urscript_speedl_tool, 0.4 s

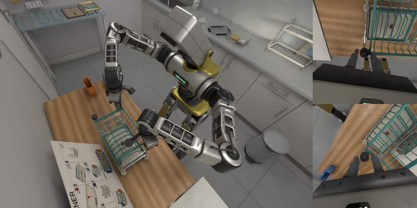R -161 634 470, 0 100 0, -1 0 -100, 36. L 0 634 255, 0 100 0, -44 0 90, 36. Base. Camera 852, 5 79 60, 100 -7 0

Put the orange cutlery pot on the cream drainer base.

speedl(in_tool([-0.005, -0.003, -0.031, 0.00, 0.00, -0.02]), a=5) # right
rq_move(172) # right
speedl(in_tool([-0.002, -0.005, -0.027, 0.00, 0.01, -0.02]), a=5) # left
rq_move(173) # left
set_base([0.000, 0.000, 0.000])
